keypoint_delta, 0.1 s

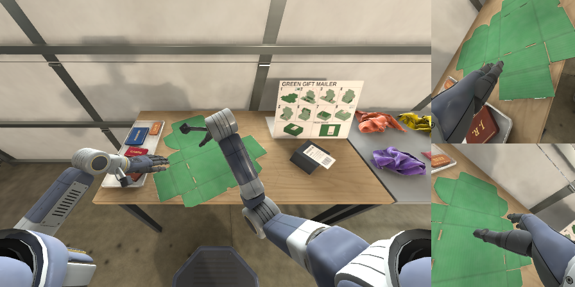R 0 463 398, 0 100 0, 0 0 100, 74, tips 74 39 112, 24 127 113, 4 130 120, -14 121 116, -30 106 101. L -279 567 300, -7 99 -9, -60 -11 -79, 30, tips 55 -104 75, 27 -143 97, 5 -153 102, -18 -145 97, -40 -123 85. Base. Head 0 49. Camera 1401, 0 75 66, 100 0 0

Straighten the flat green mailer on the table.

R500500500500500542500500458t486562464i503516485m501522484r496522484l491516485 Li500501501m500500500r500500500l500499500 E500500
